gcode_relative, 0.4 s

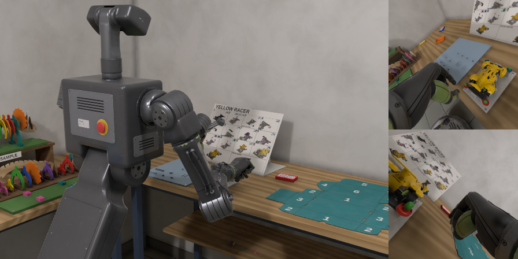R 589 -149 60, 70 -14 -70, 71 14 69, 0, tips 21 44 81, 17 47 124, 6 44 75, -10 40 66, -23 39 59. L 481 16 114, 19 -5 -98, -38 -92 -2, 5, tips 15 -32 124, 16 -61 125, 6 -43 74, -10 -40 66, -22 -39 59. Base. Camera -905 -1022 664, 77 59 -23, 61 -80 0

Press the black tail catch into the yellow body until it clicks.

T1 G91 G1 X0.0 Y0.4 Z0.1
T2 G91 G1 X-6.4 Y13.6 Z18.0 A1.2 B5.8 C-10.0 S4.9
